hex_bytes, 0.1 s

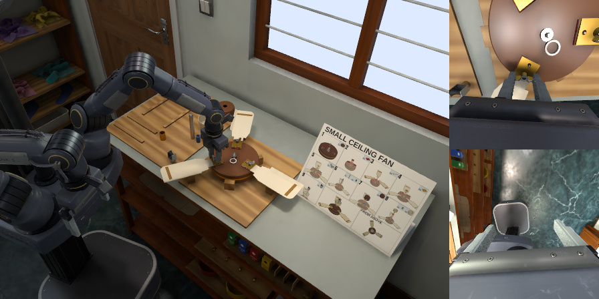R -346 801 602, 0 100 0, -39 0 -92, 110. L -47 1091 1094, 0 100 0, 67 0 -74, 32. Base. Camera 1201, -1 69 72, 100 1 0

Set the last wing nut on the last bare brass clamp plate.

8008008008008008000008017FF8007EA7F3ACEFEE800800800
